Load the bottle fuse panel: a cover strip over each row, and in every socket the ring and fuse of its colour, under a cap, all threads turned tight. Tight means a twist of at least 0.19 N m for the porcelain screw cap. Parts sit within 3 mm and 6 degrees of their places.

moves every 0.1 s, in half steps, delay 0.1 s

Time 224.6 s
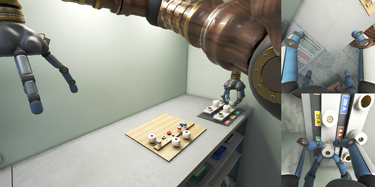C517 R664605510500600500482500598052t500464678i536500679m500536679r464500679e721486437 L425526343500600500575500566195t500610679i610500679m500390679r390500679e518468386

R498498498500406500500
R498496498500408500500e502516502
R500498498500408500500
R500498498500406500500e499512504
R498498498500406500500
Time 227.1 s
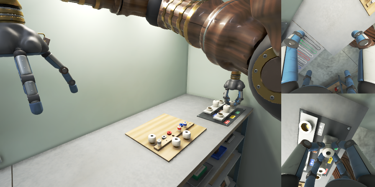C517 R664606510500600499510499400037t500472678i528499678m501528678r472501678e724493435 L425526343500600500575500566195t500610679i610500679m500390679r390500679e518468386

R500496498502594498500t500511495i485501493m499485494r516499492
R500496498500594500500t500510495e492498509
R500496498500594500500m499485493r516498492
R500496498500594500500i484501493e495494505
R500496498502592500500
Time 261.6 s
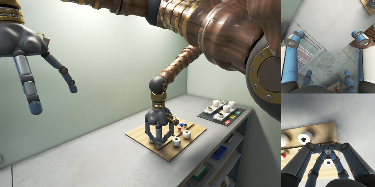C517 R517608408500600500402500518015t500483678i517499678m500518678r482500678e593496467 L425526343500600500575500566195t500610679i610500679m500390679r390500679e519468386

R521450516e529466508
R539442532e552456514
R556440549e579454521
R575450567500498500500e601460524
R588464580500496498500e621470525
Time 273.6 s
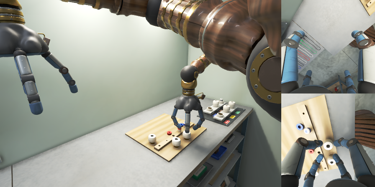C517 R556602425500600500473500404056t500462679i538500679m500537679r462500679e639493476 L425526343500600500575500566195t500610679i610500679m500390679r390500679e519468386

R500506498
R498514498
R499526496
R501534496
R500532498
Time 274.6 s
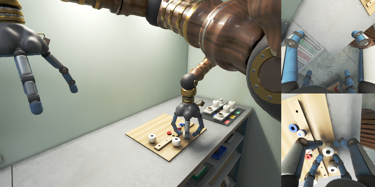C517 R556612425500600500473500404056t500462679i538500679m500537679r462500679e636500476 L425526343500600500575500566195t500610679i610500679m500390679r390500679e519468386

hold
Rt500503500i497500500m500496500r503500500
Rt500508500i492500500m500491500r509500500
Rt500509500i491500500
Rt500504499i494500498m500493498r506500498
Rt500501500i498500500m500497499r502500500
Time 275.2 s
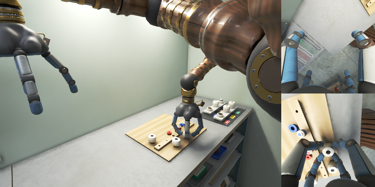C517 R556612425500600500473500404041t500470679i531500679m500530680r469500679e636500476 L425526343500600500575500566195t500610679i610500679m500390679r390500679e519468386

Rt500502499i498500499m500497498r502500499
Rt500507498i491500497m500491497r509500497
Rt500511495i484500493m500484493r515500493
Rt500513494i482500491m500482491r517500491
Ri483500492r516500492
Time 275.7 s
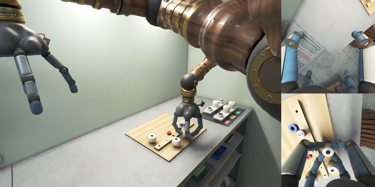C517 R556612425500600500473500404038t500471678i529500678m500528679r472500678e636500476 L425526343500600500575500566195t500610679i610500679m500390679r390500679e519468386

hold
Ri483501492m499483492
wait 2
R502490498
R506478503500498500500
R517460518
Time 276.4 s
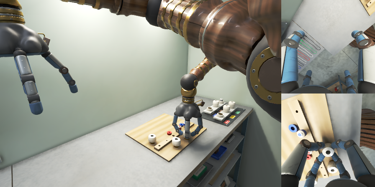C517 R557611425500600500473500404037t500471678i529499678m501528678r472500678e638498476 L425526343500600500575500566195t500610679i610500679m500390679r390500679e519468386

R532446535500496500500
R551442555500492500500
R566442570500490500500e602440479
R578452584500490498500e613442473
R584462592500490498500r515499493e617456465
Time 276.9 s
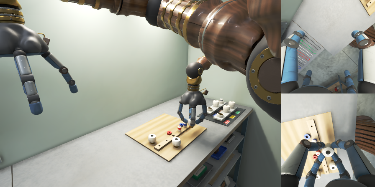C517 R570597440500600500480500402037t500471678i529499678m501528678r472500678e663483471 L425526343500600500575500566195t500610679i610500679m500390679r390500679e519468386

R586478594500488500500e609474462
R586492594500488500500e597488462
R586498594500490498500e584492463
R586498594502490498500e574496463
R586498594502488498500e566502466
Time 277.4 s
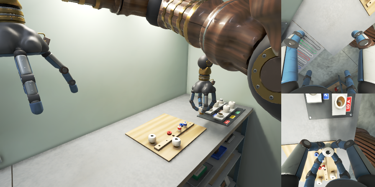C517 R594593466500600499490499400037t500471678i529499678m500528678r472500678e690479459 L425526343500600500575500566195t500610679i610500679m500390679r390500679e519468386

R586498592502488500500e557504466
R586498592502488500500e551506469
R586496592502488498500e539508475
R584496592502490498500e532512480
R584498593502490498500e527518485
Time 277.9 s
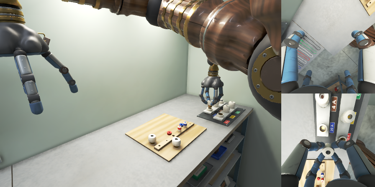C517 R618593492500600499502499400037t500471678i529499678m500528678r472500678e705480450 L425526343500600500575500566195t500610679i610500679m500390679r390500679e518468386

R586498594500488498500e520518490
R586498592500488500500e516520493
R584498592502488500500e511526498
R581496587502488498500e503528505
R573496577502490498500e496526509
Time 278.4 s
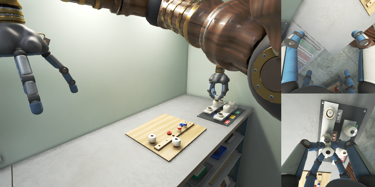C517 R642593519500600499513499401037t500471678i529499678m500528678r472500678e710486448 L425526343500600500575500566195t500610679i610500679m500390679r390500679e518468386

R561498567502490498500r515498493e492520511
R547498552502490498500
R535500539502492498500
R522506525
R512508512502498498500
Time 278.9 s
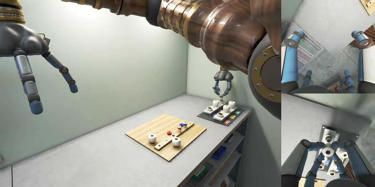C517 R657594534500600499521499402037t500471678i529500678m500528678r472499678e709492450 L425526343500600500575500566195t500610679i610500679m500390679r390500679e518468386

R506504503
hold
hold
R499498496502500500500
hold
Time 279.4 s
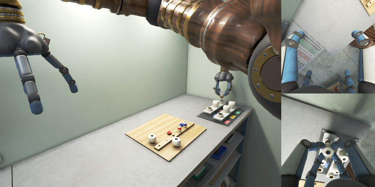C517 R658595536500600500522499402037t500471678i529500678m500528678r472499678e709492450 L425526343500600500575500566195t500610679i610500679m500390679r390500679e518468386

hold
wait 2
Rm499484493
hold
hold
R500500498
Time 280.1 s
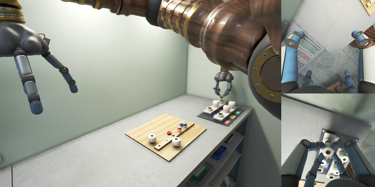C517 R658595535500600500522500402037t500471678i529500678m500528679r472499678e709492450 L425526343500600500575500566195t500610679i610500679m500390679r390500679e518468386

R500506500
R500512500
R500514498e490510510
R501512496
R501506496
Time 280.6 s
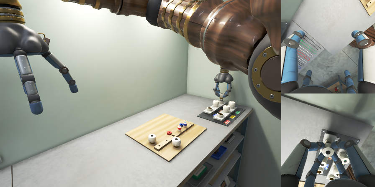C517 R658599536500600500522500402037t500471678i529500678m500528679r472499678e709494450 L425526343500600500575500566195t500610679i610500679m500390679r390500679e518468386

hold
hold
hold
R500512498
R500524498500506500500
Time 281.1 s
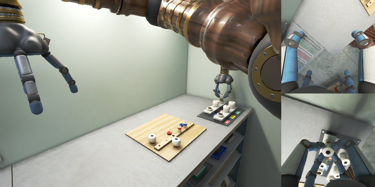C517 R658601536500600500522500402037t500471678i529500678m500528679r472499678e709495450 L425526343500600500575500566195t500610679i610500679m500390679r390500679e518468386

R498520498500540500500e483500513
R498504498500574500500t500513494m500484493r514499494e482478511
R500498498502590498500
R500498498500594498500e489492506
R500498498500594500500e486488508
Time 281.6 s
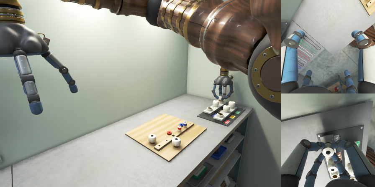C517 R658603536501600500458500409037t500472678i529500678m500528679r472500678e706492452 L425526343500600500575500566195t500610679i610500679m500390679r390500679e518468386

R500498498500594500500
R500498498502592500500e488492508
R500498498502592500500
R501498496500594500500t500512494m500483491e484486509
R500498498500594500500
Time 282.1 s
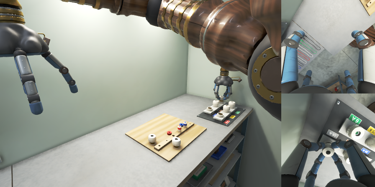C517 R658604536500600500403500476037t500472678i529500678m500528679r472500678e704488453 L425526343500600500575500566195t500610679i610500679m500390679r390500679e518468386

R498498498500594500500e482488511
R501498496500596500500
R500498498500598500500e482488511
R500498498500598500500
R498498498500596500500e477486512
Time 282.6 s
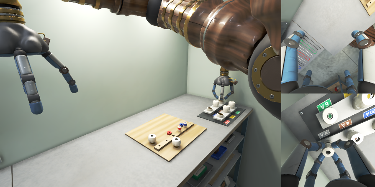C517 R658604536500600500423500563037t500472678i529500678m501528678r472500678e701483454 L425526343500600500575500566195t500610679i610500679m500390679r390500679e518468386

R498498498500596500500m499483492r514497493
R501498496500598498500e478486510
R499498496502598500500e475482512
R498498498502596500500
R500498498500598500500e475488512
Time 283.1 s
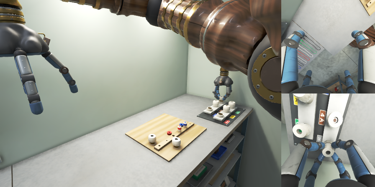C517 R658604536500600500505500600037t500472678i529500678m500528678r472500678e696477455 L425526343500600500575500566195t500610679i610500679m500390679r390500679e518468386

R500498498500600500500
R498498498502600500500e471484513
R498498498502600500500
R498498498500600500500e465484514
R500498498500602500500
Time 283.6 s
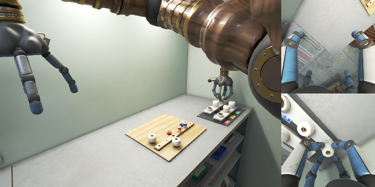C517 R658604536500600500585500553037t500472678i528500678m500528678r472500678e689471457 L425526343500600500575500566195t500610679i610500679m500390679r390500679e518468386

R498498498500602498500e463484513
R498500498500600498500t500506497i491501496m500492497r508499497
R500500498502596500500t500499500i499500500m500499500r501500500
R500500498502578500500i501500500m500501500r499500500e487500506
R499500496500508500500t500498500i502500500m500501500r499500500e533534496
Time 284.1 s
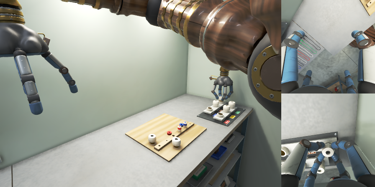C517 R658604536500600500594500467040t500470678i529499678m500530679r470500679e683466459 L425526343500600500575500566195t500610679i610500679m500390679r390500679e518468386

R499502496498432500500t500498500i502500500m500502500r498499500e582578485
R501500496500398500500t500497500i502499500m500502499r497500500e598606480
R502496498502392500500t500496500i505500500m501505499r495500500e590618477
R502496498500396500500t500496500m500506499e572624477
R502496498500400500500m500503500r497500500e548614483
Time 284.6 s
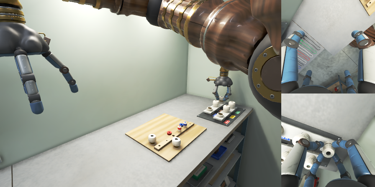C517 R658604536501600500588500547050t500466678i535500679m500535678r466500679e705491453 L426526343500600500575500566195t500610679i610500679m500390679r390500679e518468386

R500498498500404500500
R500498498500406500500r499500500
R500496498500406500500e497516504
R503498496500406500500
R502496498500408500500e498510502
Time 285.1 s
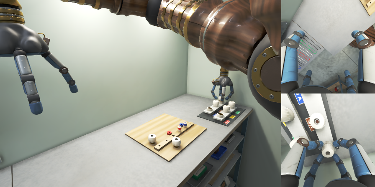C517 R658604536500600500517500599052t500464678i536500679m500536679r464500679e709501450 L425526343500600500575500566195t500610679i610500679m500390679r390500679e518468386

R500496498500408500500
R498496498500406500500e495508503
R499498496500406500500
R499498496500408500500e495510505
R500498498500408500500
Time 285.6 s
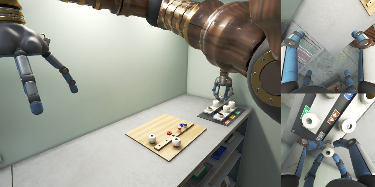C517 R658604536500600500434500575052t500464678i536500679m500536679r464500679e710503450 L425526343500600500575500566195t500610679i610500679m500390679r390500679e518468386

R500498498500408500500e495508503
R501498496500408500500
R498494498500406500500e495506503
R500496498500406500500
R500498498500408498500e495508503
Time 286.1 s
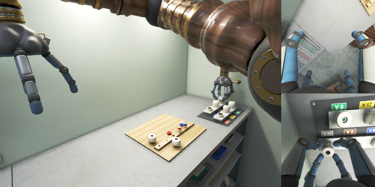C517 R658604536500600500400500495052t500464678i536500679m500536679r464500679e710505450 L425526343500600500575500566195t500610679i610500679m500390679r390500679e518468386

R501498496500408500500
R499498496500406500500e495508505
R499498496500408500500t500499500
R498496498500408500500t500505500i494500500m500495500r506500500e493504507
R500498498500408500500t500510500i489500500m500490500r510500500
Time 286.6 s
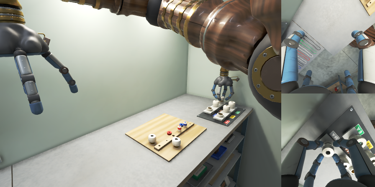C517 R658604536500600499441500419051t500465678i535500679m500535679r465500679e710506450 L425526343500600500575500566195t500610679i610500679m500390679r390500679e518468386

R500496498500416500500t500501500i496500499m500496499r504500499e495506503
R501498496500450500500t500505498i490500496m500490496r510500496
Rt500502500i497499499m500498499r503500499
R500496498t500507498i490500497m500491497r509501497
R500496498502500500500t500510496i484500493m500485494r516501493
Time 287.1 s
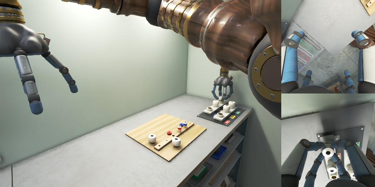C517 R658604536501600499477500403039t500471678i529501679m499529678r471499679e711506450 L425526343500600500575500566195t500610679i610500679m500390679r390500679e518468386

Rt500511495i481499491m501482492r519501491
hold
R500496498500510500500
R500496498500544500500i482500491r517500492e493498507
R500498498500578500500m499484492
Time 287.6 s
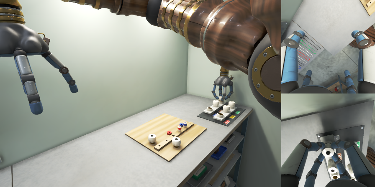C517 R658604536500600500464500407037t500472678i528500678m501528678r472500678e711506449 L425526343500600500575500566195t500610679i610500679m500390679r390500679e518468386

R500498498500592500500e493500507
R500496498500594500500
R500498498502592500500e495502505
R500498498502592500500
R500496498500594500500e493500507
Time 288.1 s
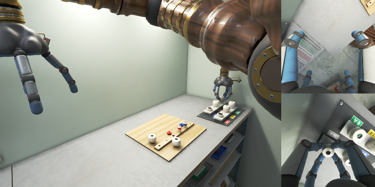C517 R658605536500600500405500469037t500472678i528500678m500528678r472500678e711506449 L425526343500600500575500566195t500610679i610500679m500390679r390500679e518468386

R500498498500594500500i482502491r517499492e491492506
R500498498500592500500
R501496496500592500500
R500498498500594500500e490498508
R498498498500594498500
